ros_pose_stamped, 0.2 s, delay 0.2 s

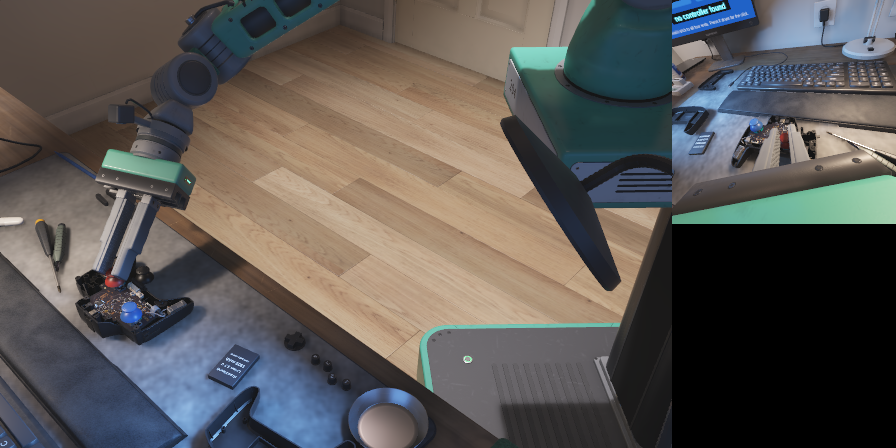R 715 193 55, 29 77 -56, 94 -35 0, 16. Camera 441 851 630, -1 -79 -61, -100 1 -1
pose: {position: {x: 0.7150, y: 0.1927, z: 0.0549}, orientation: {x: -0.725, y: -0.504, z: -0.386, w: 0.265}}
gripper: {position: 0.0159}

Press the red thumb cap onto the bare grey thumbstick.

pose: {position: {x: 0.7151, y: 0.1909, z: 0.0595}, orientation: {x: -0.730, y: -0.504, z: -0.380, w: 0.263}}
gripper: {position: 0.0000}
